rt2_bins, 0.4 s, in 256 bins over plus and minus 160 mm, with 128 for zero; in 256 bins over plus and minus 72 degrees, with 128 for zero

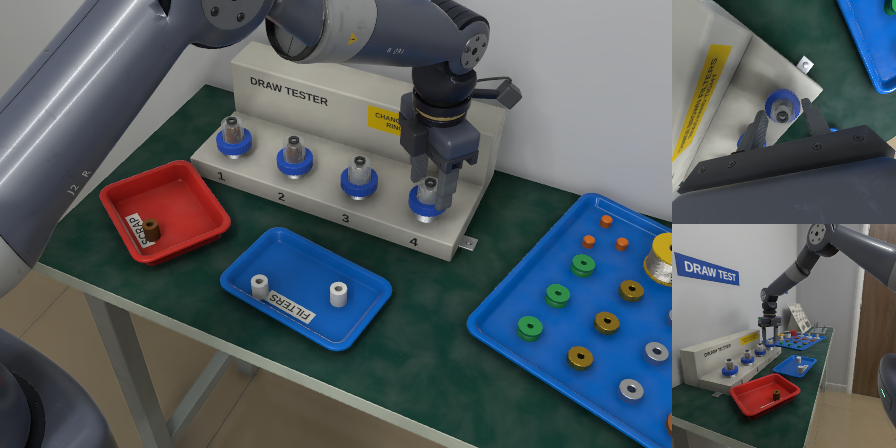R 641 -195 84, 1 0 -100, -52 -86 0, 50. Base. Camera -19 -460 722, 60 37 -71, 53 -85 0

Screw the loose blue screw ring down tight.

0 128 129 126 128 128 128 114 128 128 128
